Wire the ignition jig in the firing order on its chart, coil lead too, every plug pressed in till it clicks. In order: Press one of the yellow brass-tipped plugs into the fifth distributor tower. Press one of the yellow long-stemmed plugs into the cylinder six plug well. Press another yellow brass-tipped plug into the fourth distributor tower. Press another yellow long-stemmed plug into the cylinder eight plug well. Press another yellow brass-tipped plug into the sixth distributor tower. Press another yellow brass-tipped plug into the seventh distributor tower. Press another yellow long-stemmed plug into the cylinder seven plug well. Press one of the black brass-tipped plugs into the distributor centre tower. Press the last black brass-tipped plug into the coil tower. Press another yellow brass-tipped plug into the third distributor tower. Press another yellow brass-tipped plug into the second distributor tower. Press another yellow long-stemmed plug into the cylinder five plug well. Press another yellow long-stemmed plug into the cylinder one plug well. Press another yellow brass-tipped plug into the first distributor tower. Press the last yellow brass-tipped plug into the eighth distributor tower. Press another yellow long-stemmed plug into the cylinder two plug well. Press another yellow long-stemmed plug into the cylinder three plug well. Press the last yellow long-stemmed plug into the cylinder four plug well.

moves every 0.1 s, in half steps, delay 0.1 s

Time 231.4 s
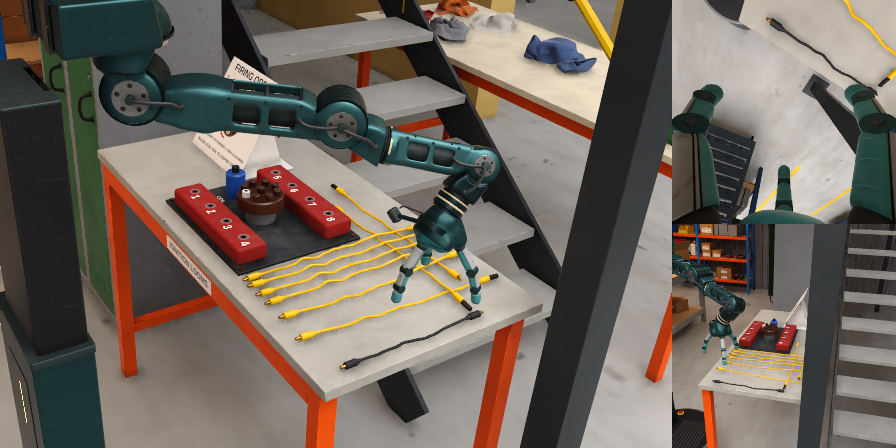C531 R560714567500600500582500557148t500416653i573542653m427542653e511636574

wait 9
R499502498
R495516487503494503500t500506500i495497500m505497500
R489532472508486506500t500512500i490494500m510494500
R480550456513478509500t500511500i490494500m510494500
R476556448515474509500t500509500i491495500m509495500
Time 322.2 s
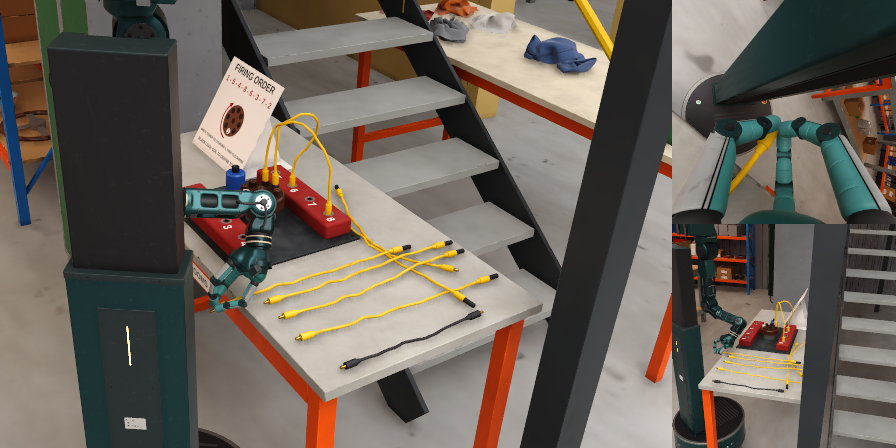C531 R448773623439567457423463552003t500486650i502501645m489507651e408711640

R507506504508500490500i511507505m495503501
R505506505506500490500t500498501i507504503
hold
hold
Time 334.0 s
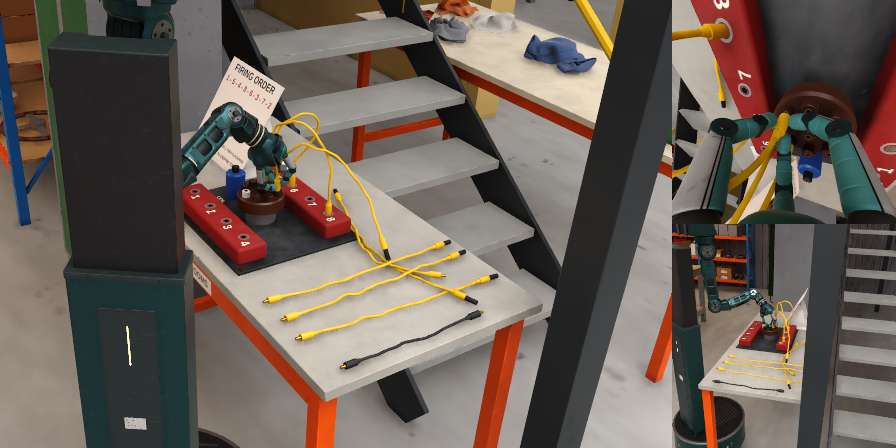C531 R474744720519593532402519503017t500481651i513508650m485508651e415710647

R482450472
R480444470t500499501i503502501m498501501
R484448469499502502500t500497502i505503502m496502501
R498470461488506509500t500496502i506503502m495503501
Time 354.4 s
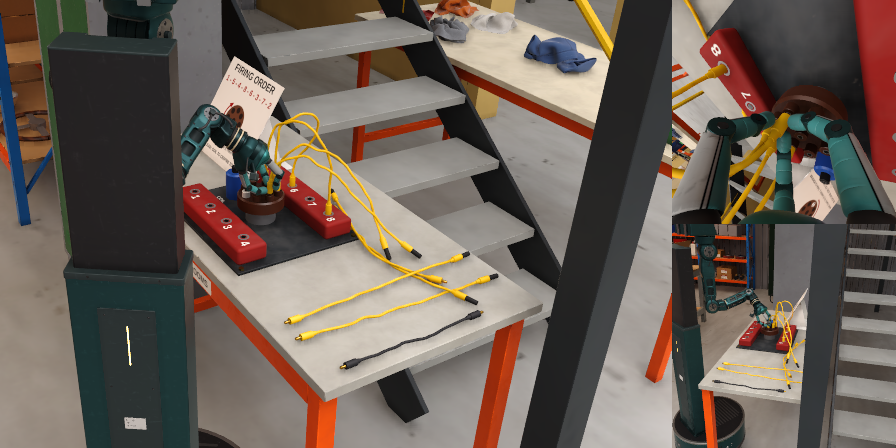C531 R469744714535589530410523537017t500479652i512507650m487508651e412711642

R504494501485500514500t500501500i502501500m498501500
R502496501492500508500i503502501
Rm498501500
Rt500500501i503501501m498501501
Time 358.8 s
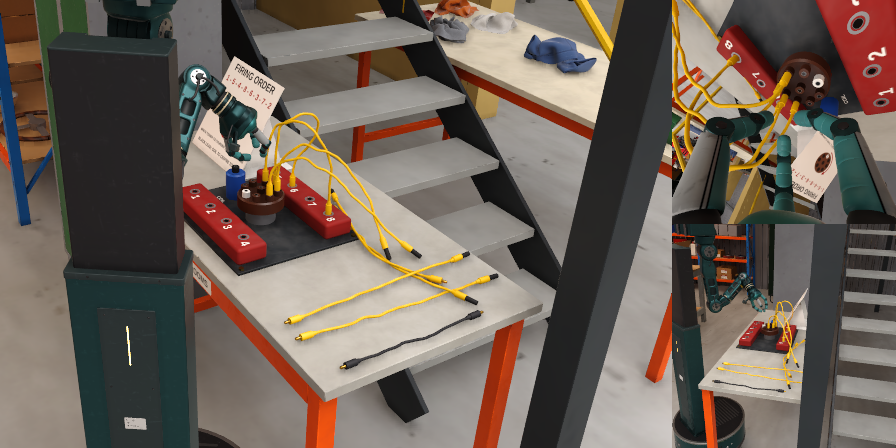C531 R461716711534584543417506555029t500477652i520511652m480511652e413710646

R511442528534516497500
R514442529537518499500
R515442527537518499500
R519444526535518499500
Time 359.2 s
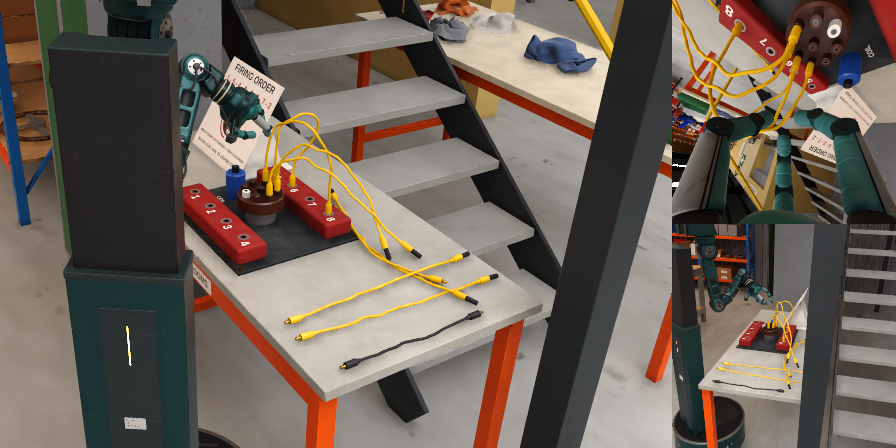C531 R464704717541570558424491565029t500477652i520511652m480511652e414710651

R522446527535518499500
R526448526535518501500
R531450523533518502500
R536452519534518503500
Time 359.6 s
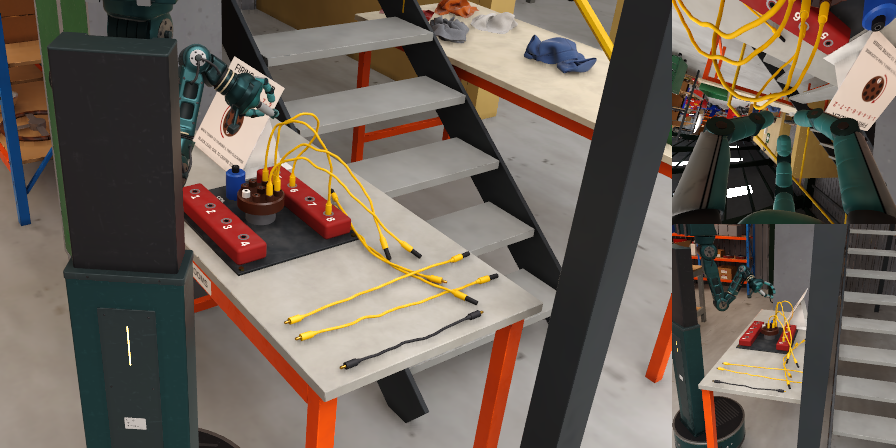C531 R469692723549555568433474570029t500477652i520511652m480511652e416709657

R538456519535520505500
R541460516535520505500
R547462513533520506500
R549464512533520506500
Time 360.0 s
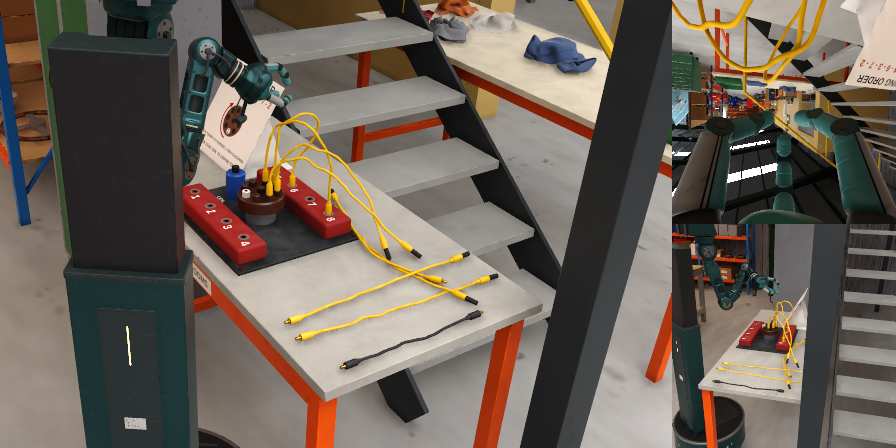C531 R477683727557539572444455570029t500477652i520511652m480511652e420707663

R550468510531522508500
R553472507531522508500
R554476502532522510500
R554478500532522510500
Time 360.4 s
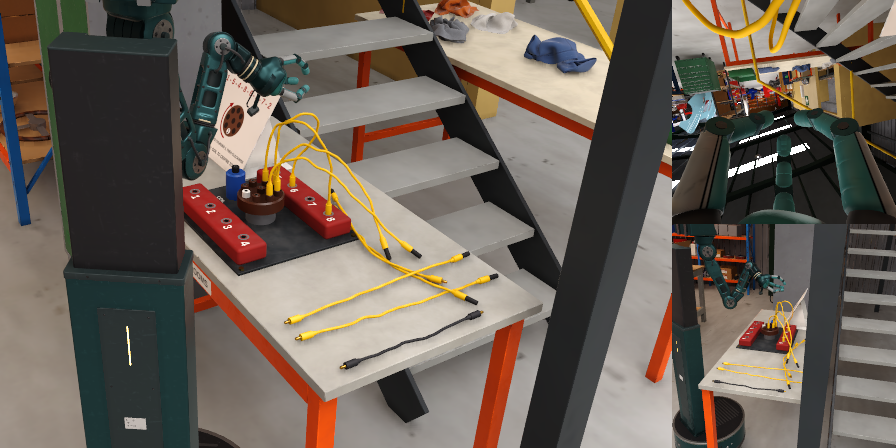C531 R488676729567527570458437565029t500477652i520511652m480511652e425705668

R553480498530522511500
R551484497530522513500
R546488494528520513500
R530494496519514508500
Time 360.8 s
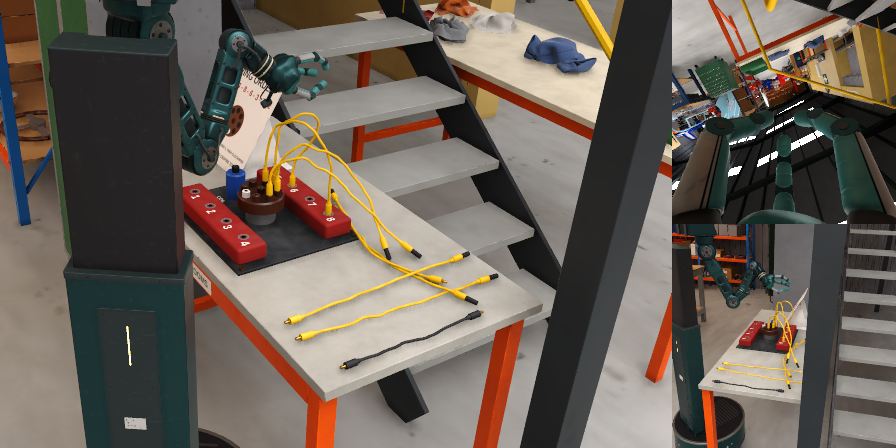C531 R499672728575518563474420554029t500477652i520511652m480511652e431703671

R512498497507506502500
hold
hold
hold
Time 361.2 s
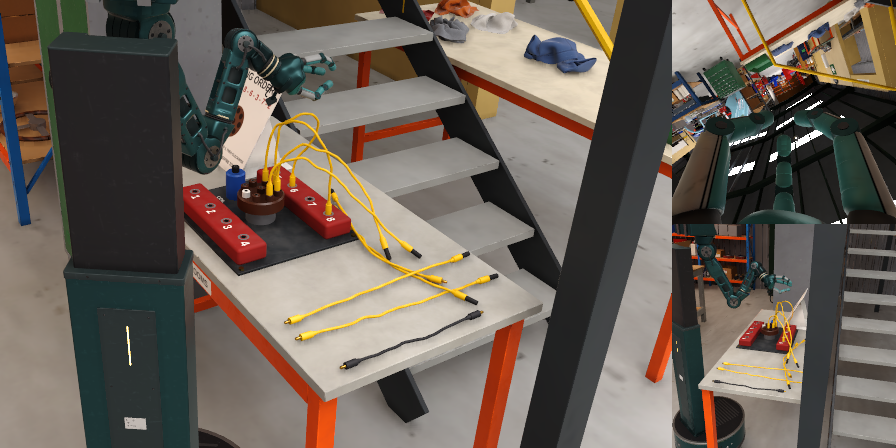C531 R502672727577517561478417551029t500477652i520511652m480511652e433702671

R518498497510508506500
R538498494522518513500
R549500491529524515500
R547502490529524515500
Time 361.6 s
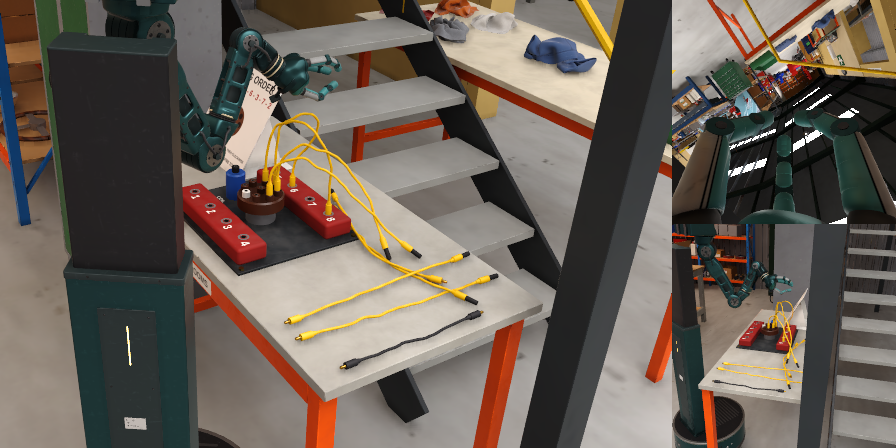C531 R507672727581516556487411544029t500477652i520511652m480511652e435702672

R544504488527524516500
R542508487525524518500
R540512485525524518500
R538514486525524518500
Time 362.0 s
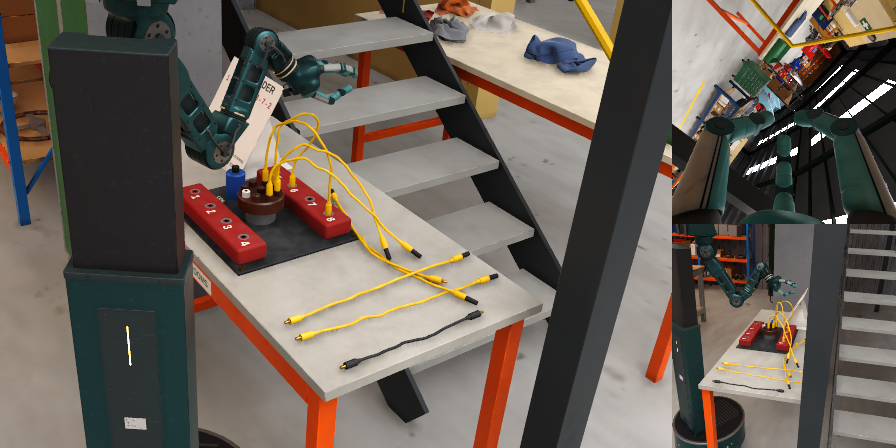C531 R517673724588516544504404527029t500477652i520511652m480511652e439700673

R538516486525524518500
R537520484525524518500
R533524483523524519500
R530524482522526519500
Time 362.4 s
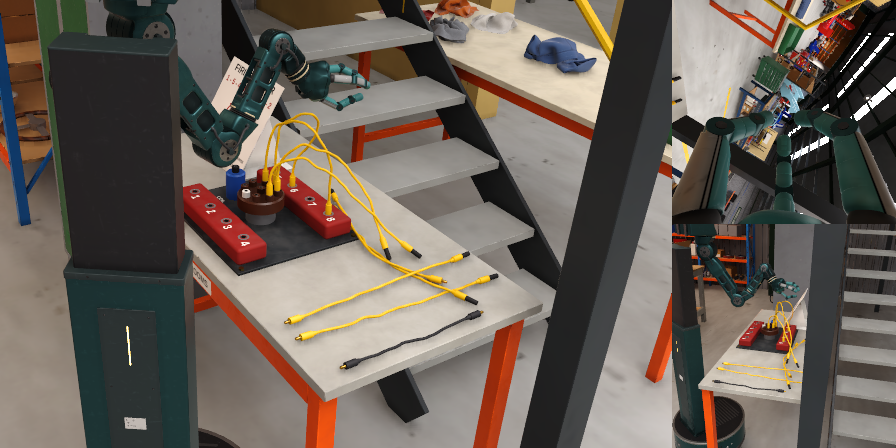C531 R524677720593521532519402507029t500477652i520511652m480511652e443698673

R529524484522526519500
R528526482522526519500
R528528482522526519500
R526528483522526519500
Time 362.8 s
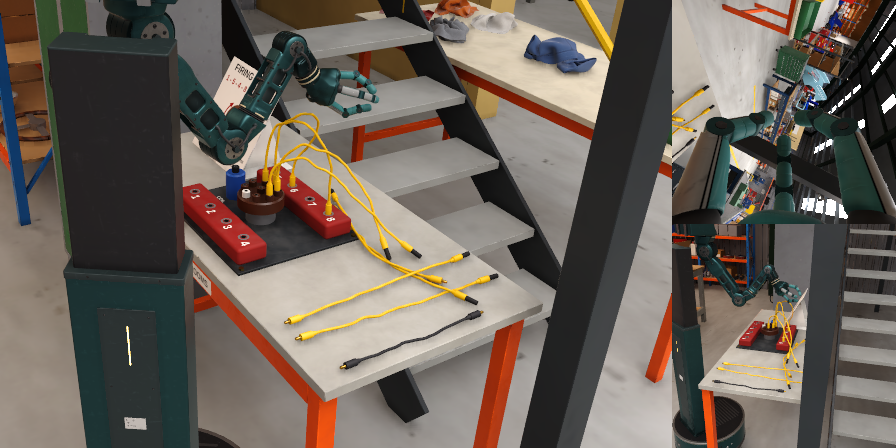C531 R531683716594530518532406487029t500477652i520511652m480511652e447696673

R524530481522526519500
R524532481522526519500
R522530480522528519500
R520530482520528520500
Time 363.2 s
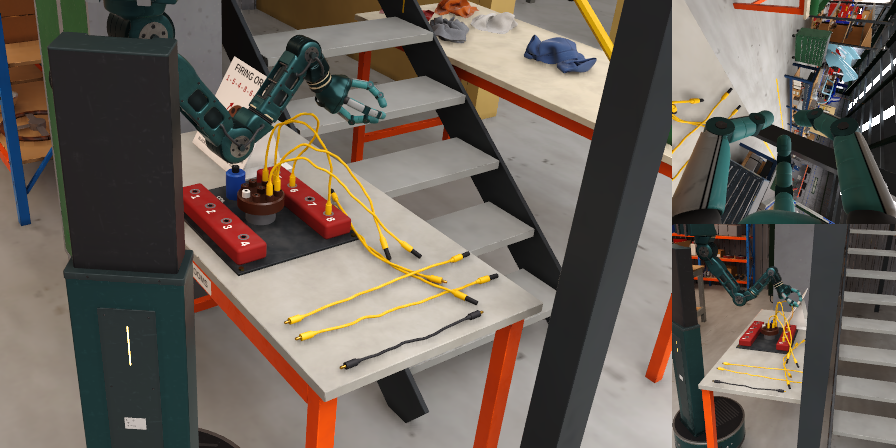C531 R536689712591541505540415466029t500477652i520511652m480511652e451695672

R520530480520526520500
R520530480521526517500
R520528480521528517500
R518528481522528519500
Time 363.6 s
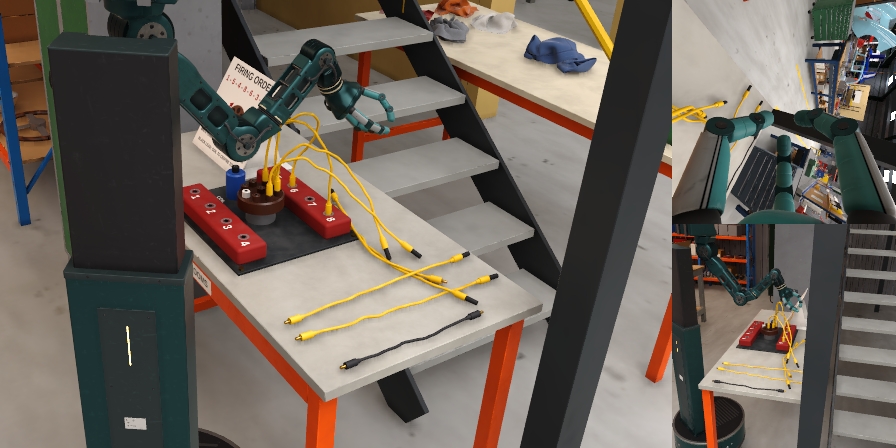C531 R540696708585553494542427446029t500477652i520511652m480511652e455693671

R518528481522528519500
R518528481521526517500
R515528479521526517500
R515526479521528517500
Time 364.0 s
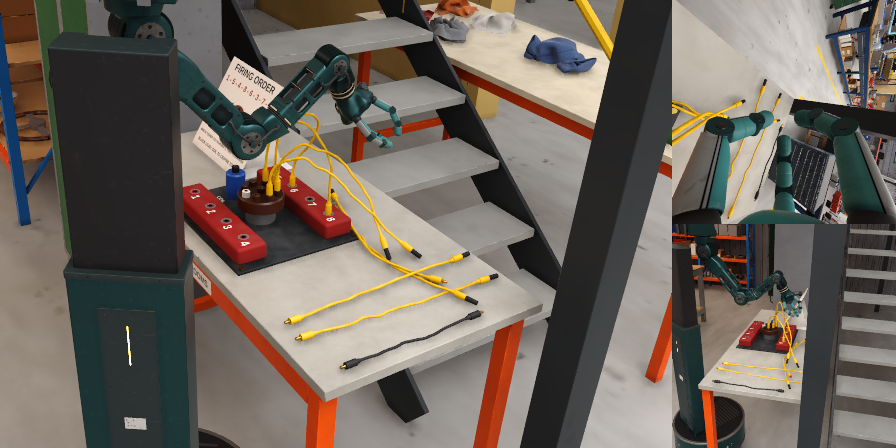C531 R543702704575565487538442428029t500477652i520511652m480511652e459691670

R515526479522528519500
R514526482522528519500
R513526480521528517500
R511524480519526518500
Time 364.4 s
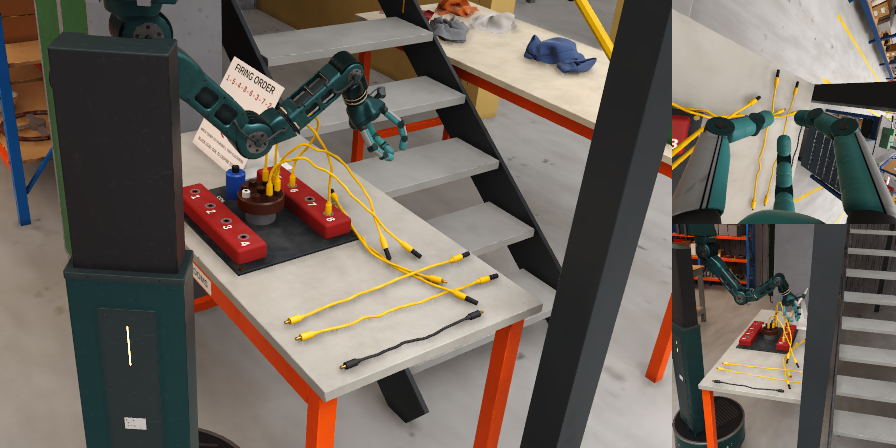C531 R546708700562576484528459413029t500477652i520511652m480511652e463689668

R509522481519524516500
R509518485516520512500
R507514488511516510500
R506510490508512508500
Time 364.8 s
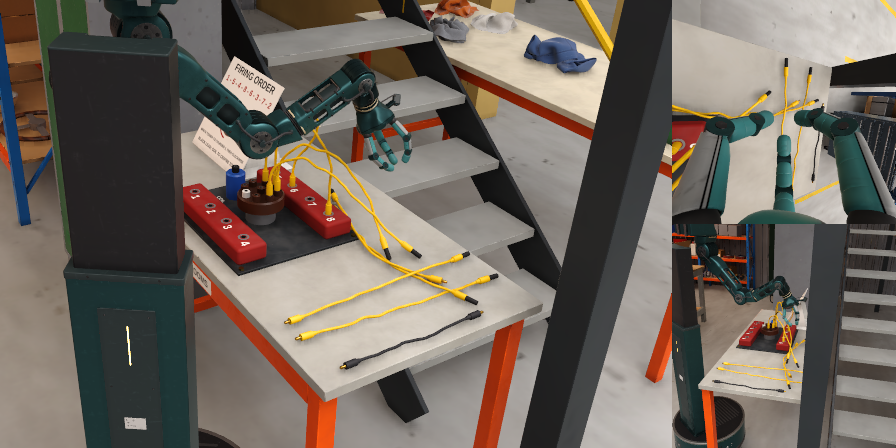C531 R548713696551584484517472406029t500477652i520511652m480511652e466687665

hold
hold
hold
R498504501
R500514500e500516500
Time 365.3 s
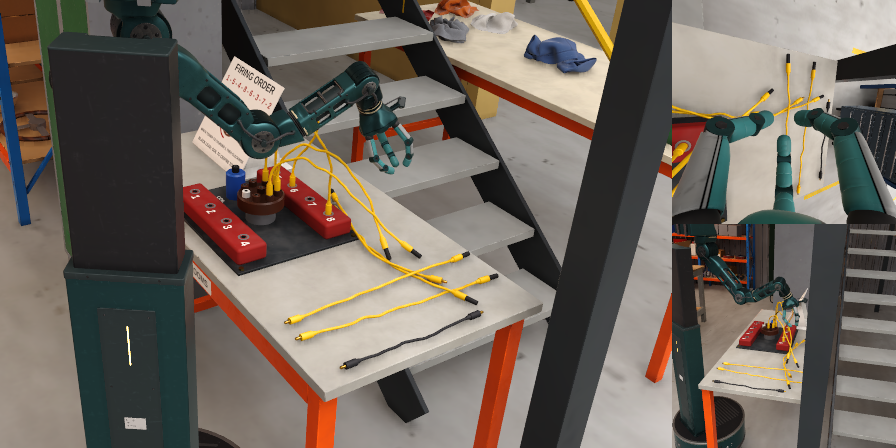C531 R548714695548586485514475404029t500477652i520511652m480511652e467686664

R500528500e500530500
R500542500e500542500
R500552500e498546499
R500554500e498548499
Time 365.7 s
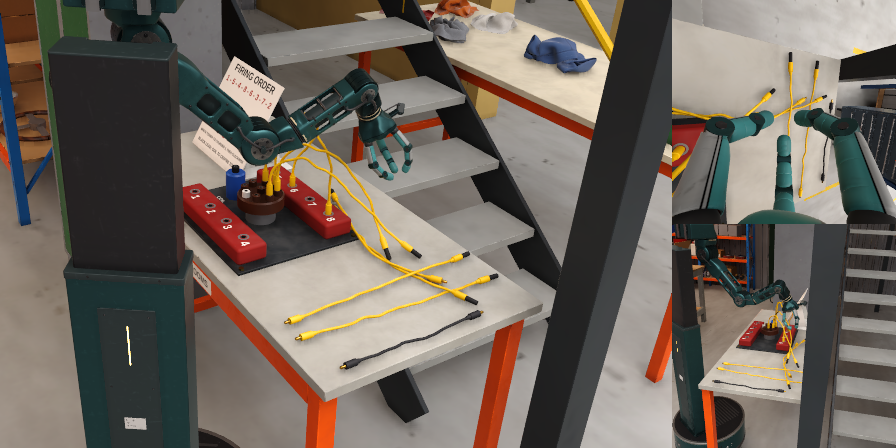C531 R548719695548586485514475404029t500477652i520511652m480511652e467692664

R500548500e498546499
R500544500e500544500
R498544501e498546501
R500544500e500546500
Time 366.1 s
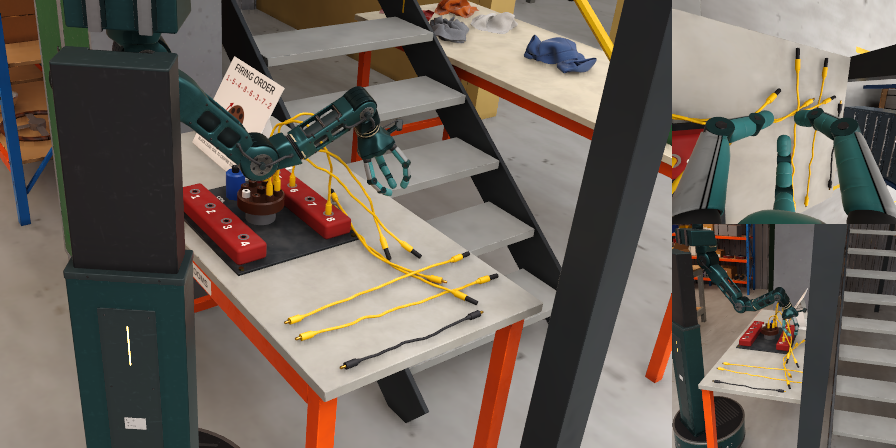C531 R548730695548586485514475404029t500477652i520511652m480511652e466701664

R500544500e500546500
R500544500e500544500
R500542500e500544500
R500534500e502542501
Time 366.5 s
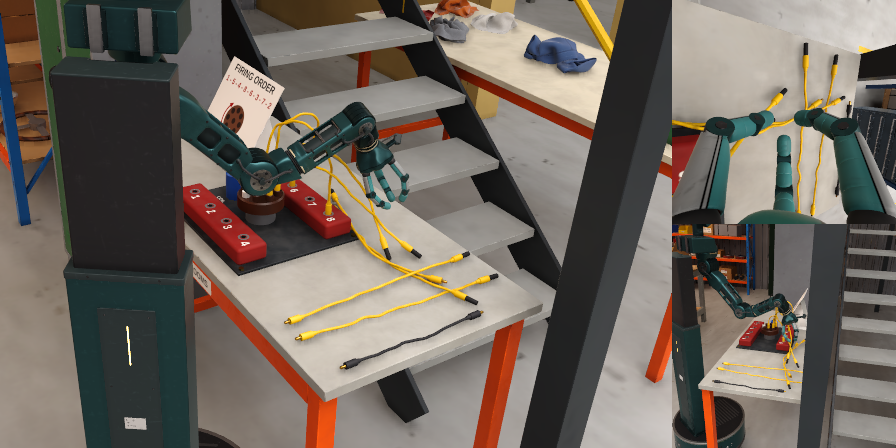C531 R548739695548586485514475404029t500477652i520511652m480511652e466711664

R500520500e502530501
hold
R500498500
hold
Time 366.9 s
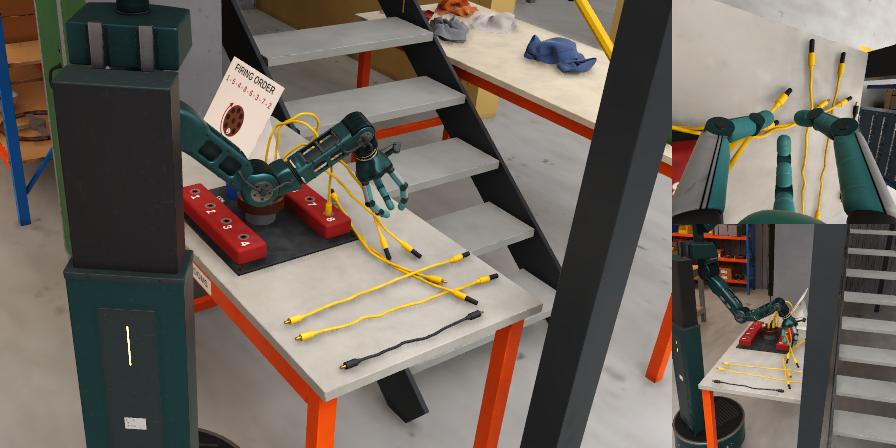C531 R548744695548586485514475404029t500477652i520511652m480511652e467717664

hold
hold
R505516497
R511530493
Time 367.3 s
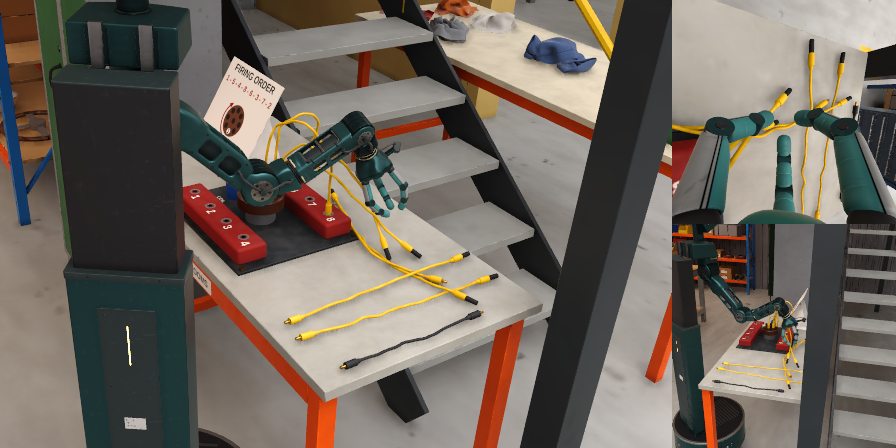C531 R548744695548586485514475404029t500477652i520511652m480511652e467716664

R514536490500502500500
R514532490
R509522494
R503510497
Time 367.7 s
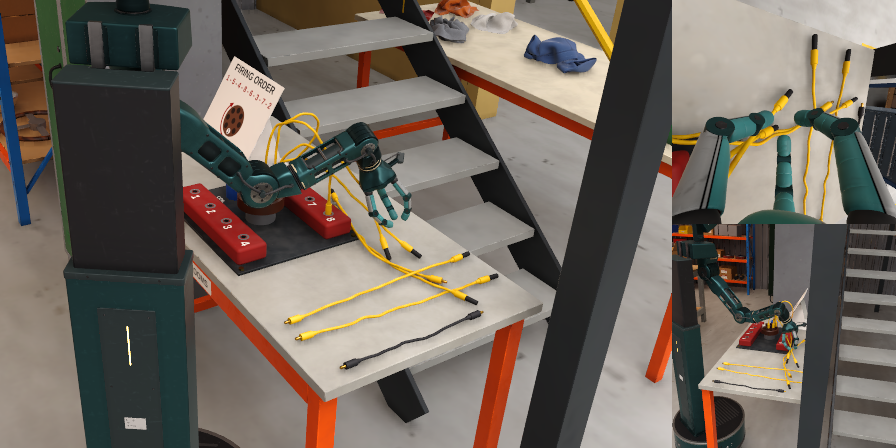C531 R551750693548586484513475404029t500477652i520511652m480511652e467717663

R500502500
hold
hold
R506510498
R512522497498500499500
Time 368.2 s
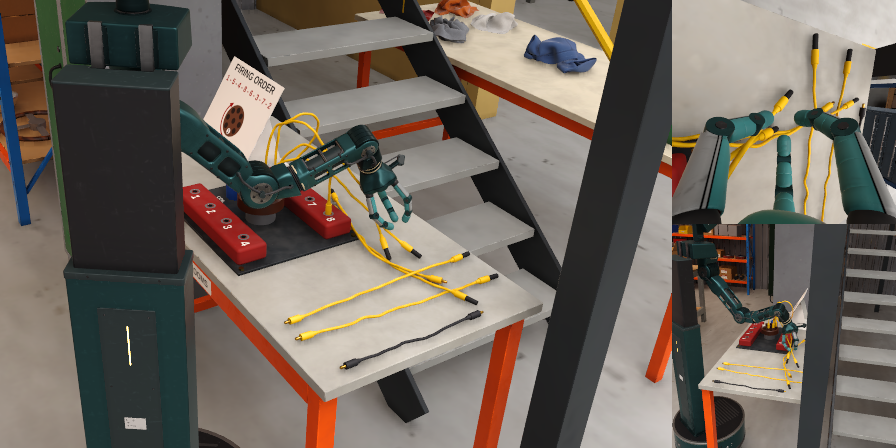C531 R551751693548586484513475404029t500477652i520511652m480511652e467717663

R519534495497500497500
R523540494
R525540491499500496500
R521536492498500494500
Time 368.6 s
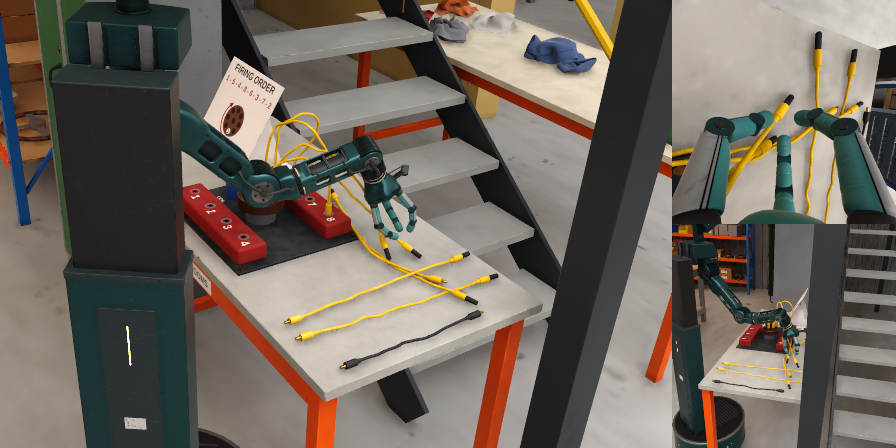C531 R555758692549585483513473405029t500477652i520511652m480511652e468716662

R514532496
R506528498
R504522499
R501520498
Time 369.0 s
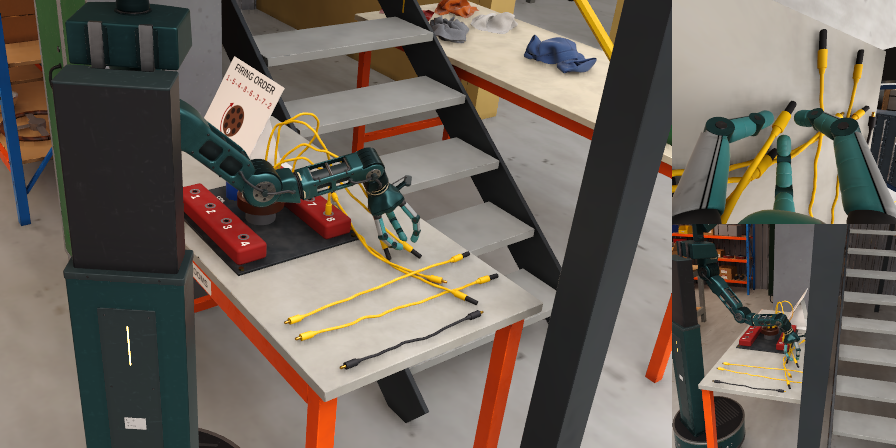C531 R558765691551584482512472405029t500477652i520511652m480511652e469716662

R500514500
R498510501
R498506501
hold
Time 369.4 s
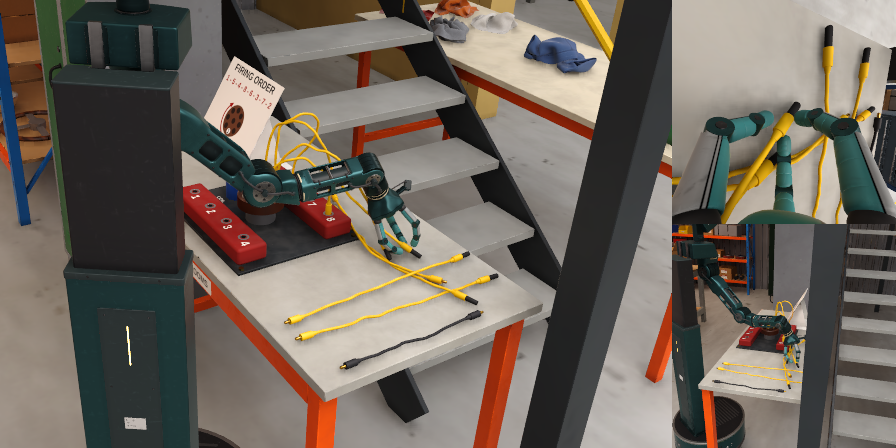C531 R558767691551584482512472405029t500477652i520511652m480511652e469716662

hold
Rt500502500i498499500m502499500
Rt500507500i496498500m504497500
Rt500509500
Rt500504500i496498500m505497500
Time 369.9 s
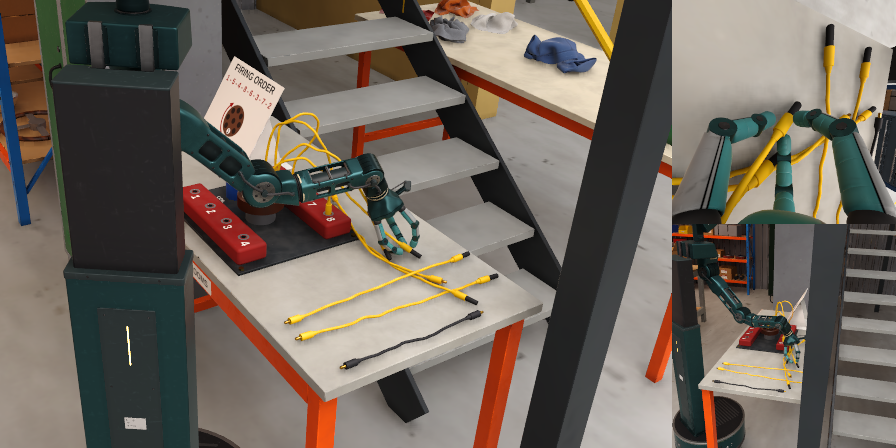C531 R558768691551584482512472405023t500481652i518510652m483510653e469716662

Rt500504500i496498500m505497500
Ri496497500
Rt500502499i497498498m503498498
Rt500507496i490494494m510494494
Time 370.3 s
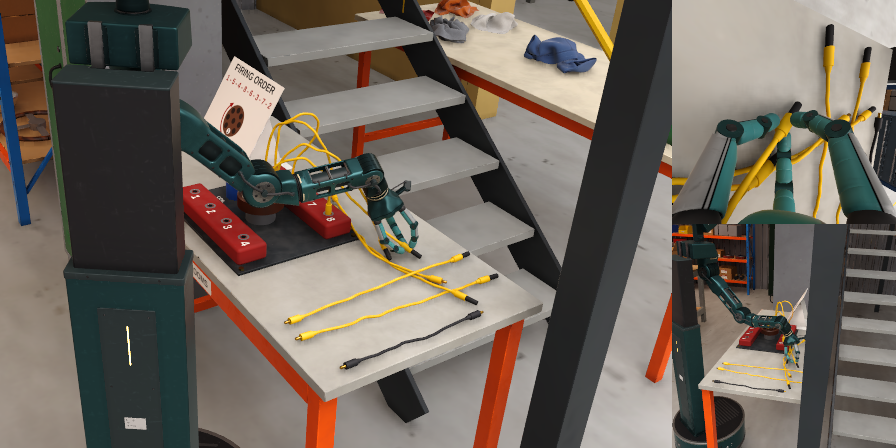C531 R558768691551584482512472405016t500485653i515509653m486508653e469716662

Rt500512494i484491490m516491490
Rt500510495i486492492m514492492
Rt500510495
Ri486492492
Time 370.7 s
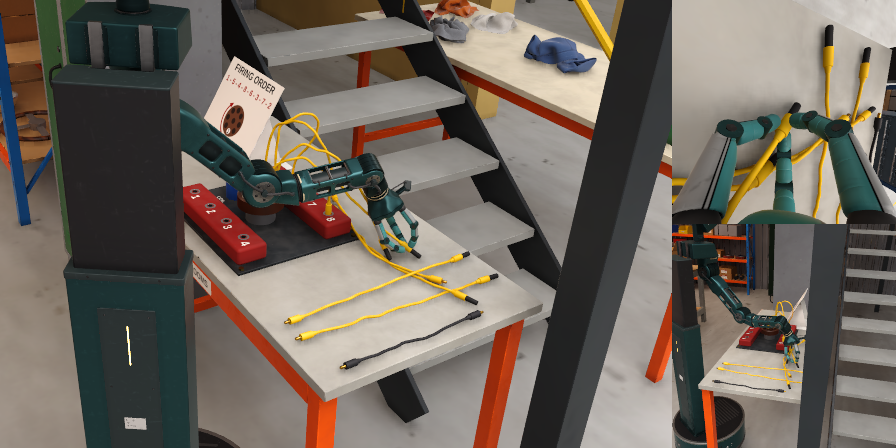C531 R558768691552584482512472405013t500486651i514508652m488507652e469716662

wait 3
R498478501505502505500t500515492i480488487m519489487
R496452501511504510500t500516490i478487485m521488485
R490422503518504514500t500517491
R483408505521502517500m521488486
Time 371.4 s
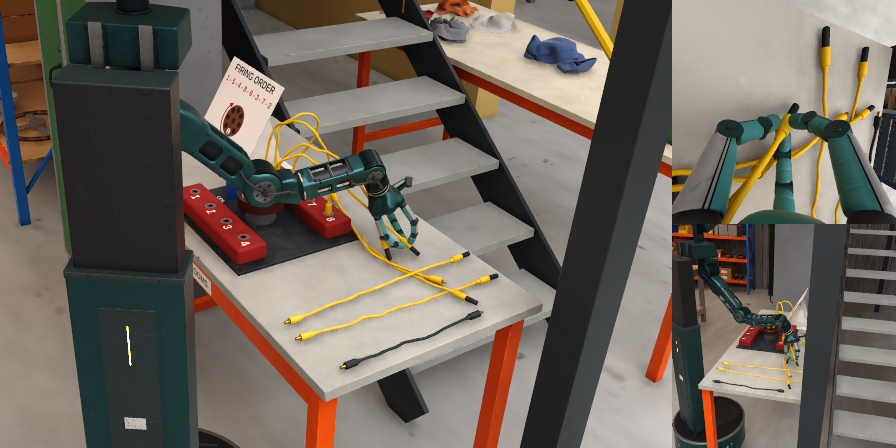C531 R558763691549586485512476404011t500487651i513508651m488507651e469715661

R475400507522502519500t500517490i477487484m523487484
R469400506520502520500t500520488i474485481m525485481
R463404508520502520500t500522486i472483478m528484478
R461404508522502519500t500523485i471483477m529483477
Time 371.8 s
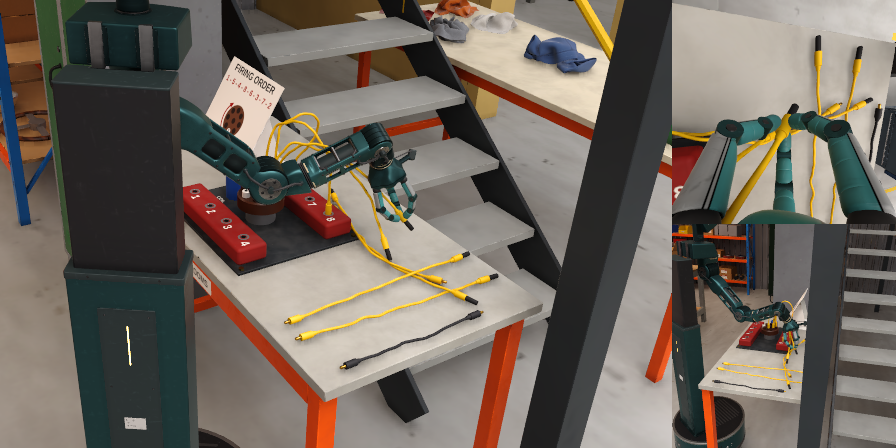C531 R552744693537593497512492401011t500487651i513508651m488507651e473712659

R459404509522502519500
R459404509521502517500i471483477
R457406509521502517500
R454408512521502517500
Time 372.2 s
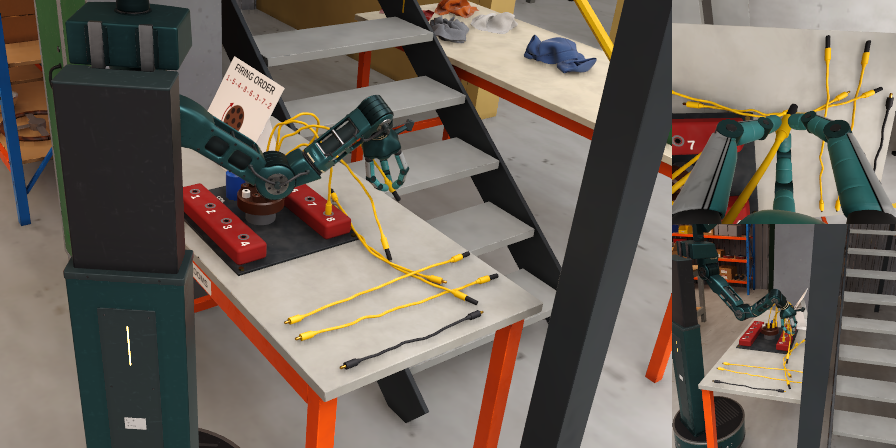C531 R544725695526596511511508401010t500488650i513507651m488507651e478707658

R448412516520500520500
R445416521518498522500
R442426530517496525500
R439438545513494526500
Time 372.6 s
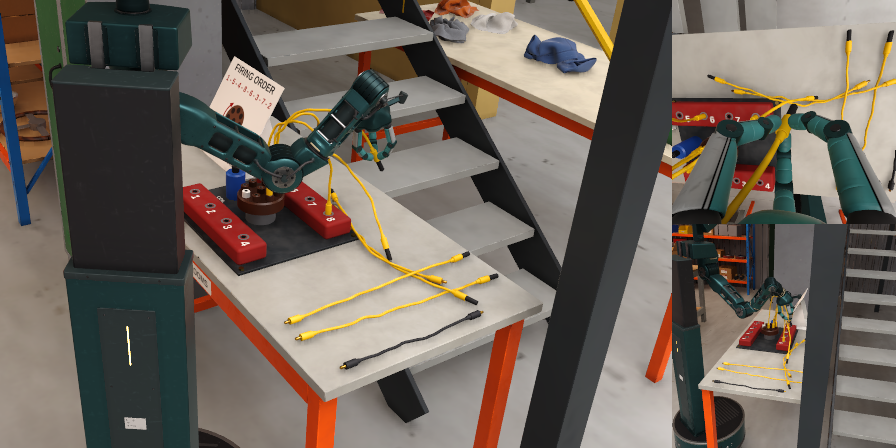C531 R533707698513596524509523403010t500488650i513507651m488507651e482702657

R445462566507492527500
R453486583505490526500t500520488i473484480m527484481
R466514592502490524500t500515492i479488486m521488487
R477532593499490519500
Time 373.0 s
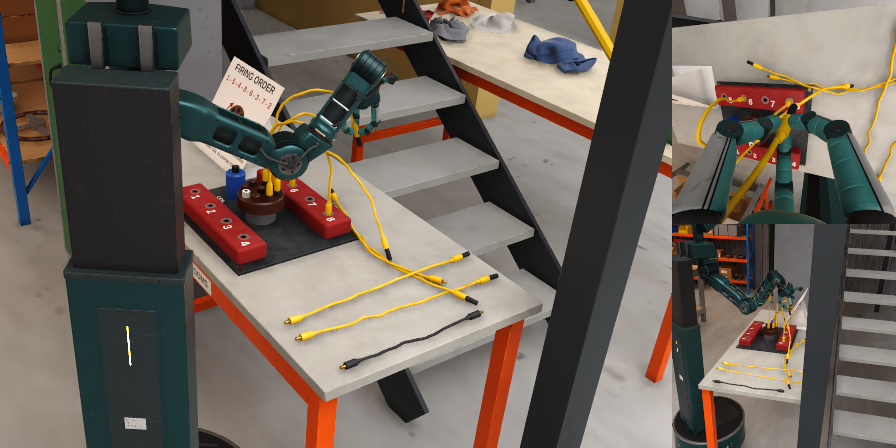C531 R521698711494595530509531405010t500488651i513507651m488507651e483697663

R480548588496492516500t500517490i478487484m522487484
R480558580493492514500t500520488i475485481m525485481
R475570569493490512500t500522486i472484478m528483478
R470578558491488513500t500523485i471483476m529483477
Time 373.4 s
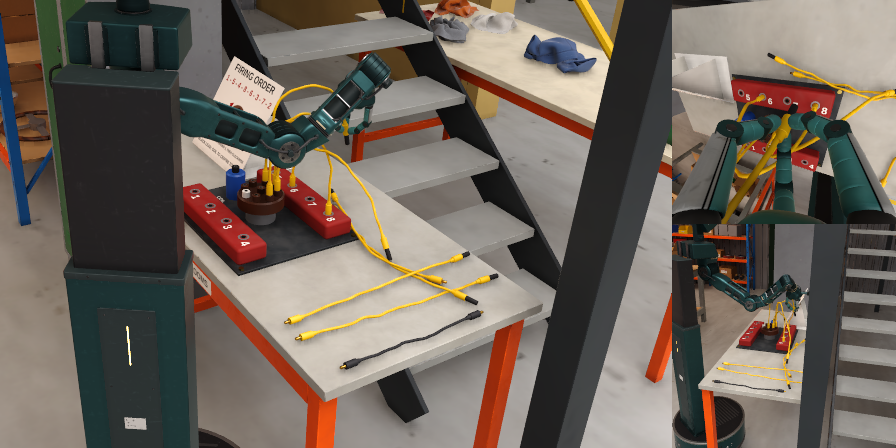C531 R516707729480594527511529405011t500487651i513507651m488507651e480695673

R461584539491488513500
R454586522491486515500i471483477
R449588503492482517500t500521488i473484480m526484481
R450584490492482519500t500515492i479488486m520488487
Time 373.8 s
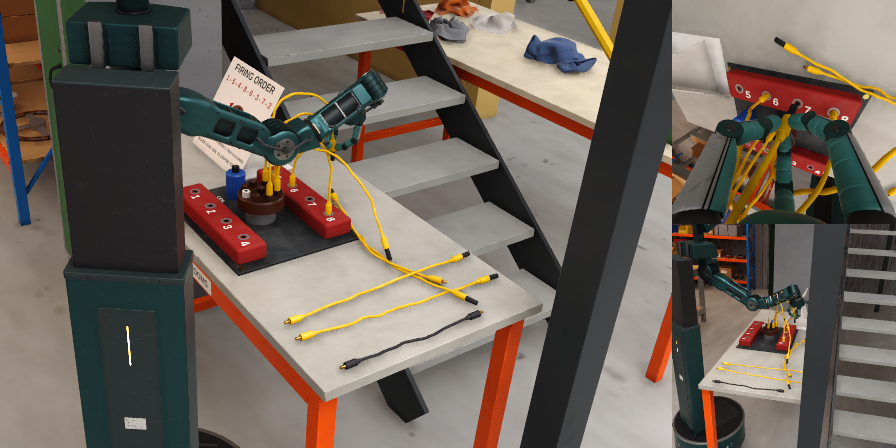C531 R508724737468593518517524404010t500488650i513507651m488507651e476698679

R456574481496484518500
R465562478499486513500t500516491m520488486
R479548483500490508500m520488486
R487534489501494504500
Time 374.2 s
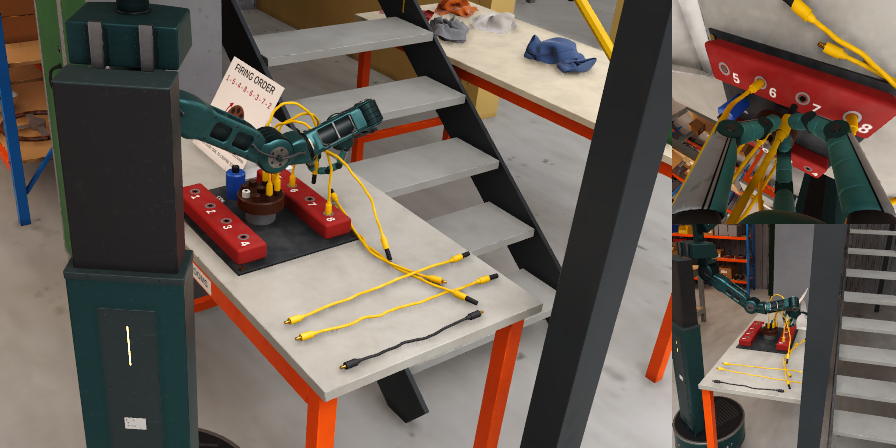C531 R499739734456589510526524406011t500487651i513507651m488507651e473703678

R494520493
R497510497
R499502498500500500500
R500500500
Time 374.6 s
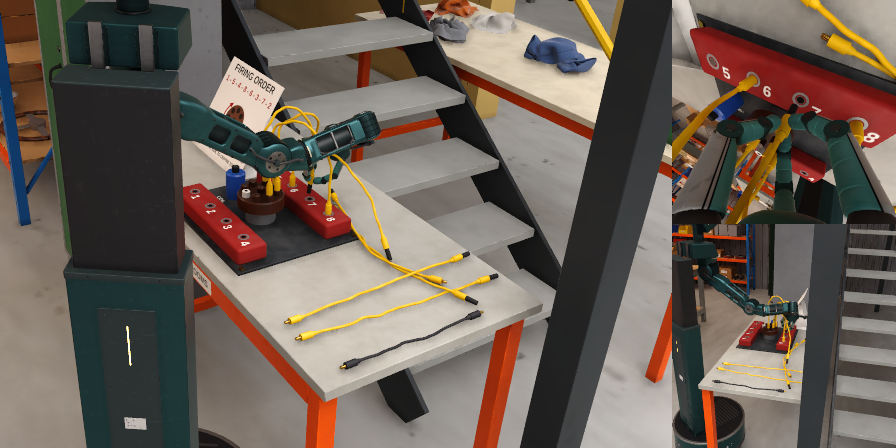C531 R497744733454588510528525407011t500487651i513507651m488507651e472705677

hold
hold
R498506501499500490500
R496514499499500480500
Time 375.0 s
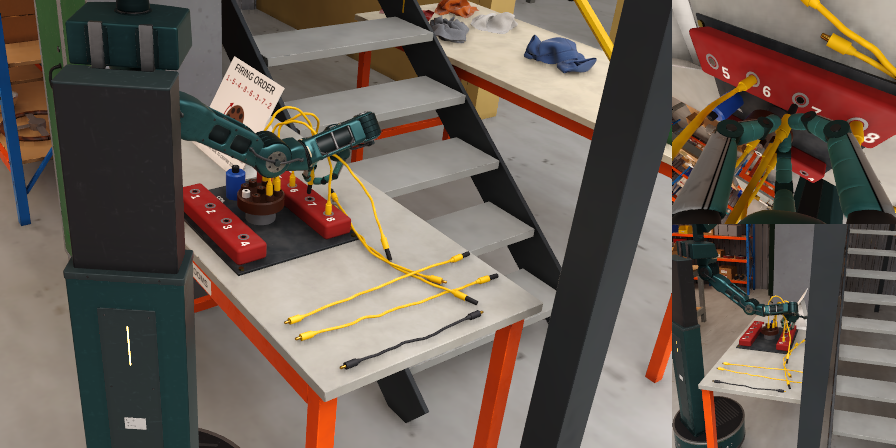C531 R497745733454588509528525407011t500487651i513507651m488507651e472704677

R494516500499500482500
R496514501499500490500
R498512501499500496500
R500512500m520487487
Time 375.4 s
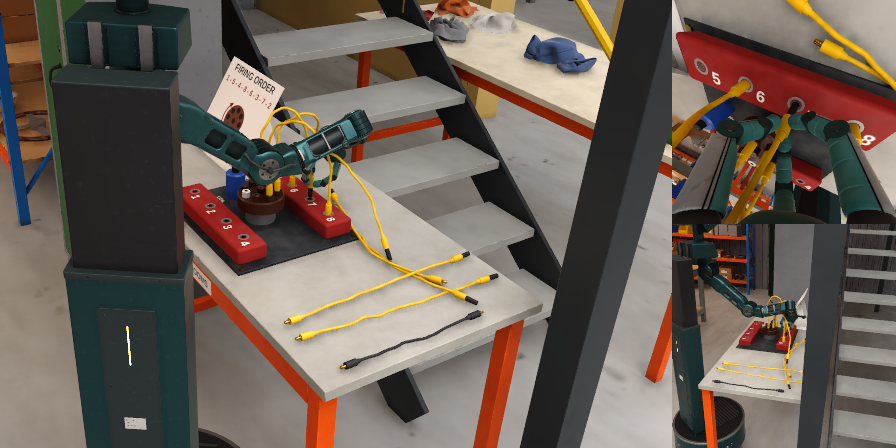C531 R496747733464593509530521407011t500487651i513507651m488507651e468709676

R500510500
R500508500
Rt500518490i478487484m521486485
Rt500516491i479488486m520487487
